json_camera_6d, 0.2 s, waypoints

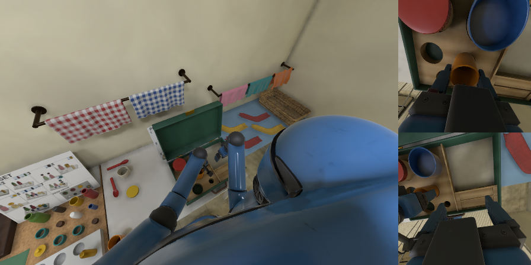R 148 140 800, -9 48 87, 87 -38 31, 94. L 0 247 851, -2 61 79, 87 -38 32, 62. Base. Head -29 51. Camera 925, 1 -61 -79
{"right": {"position": [0.148, 0.140, 0.800], "rotation": [-0.481, -0.787, 0.387, 0.872, -0.382, 0.306], "gripper": 0.094}, "left": {"position": [0.000, 0.247, 0.851], "rotation": [-0.496, -0.694, 0.522, 0.868, -0.384, 0.315], "gripper": 0.062}, "base": [0.000, 0.000, 0.000], "head": [-0.513, 0.888]}

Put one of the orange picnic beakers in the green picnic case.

{"right": {"position": [0.148, 0.140, 0.800], "rotation": [-0.481, -0.787, 0.387, 0.872, -0.383, 0.306], "gripper": 0.094}, "left": {"position": [0.000, 0.251, 0.855], "rotation": [-0.496, -0.694, 0.522, 0.868, -0.384, 0.314], "gripper": 0.057}, "base": [0.000, 0.000, 0.000], "head": [-0.513, 0.888]}
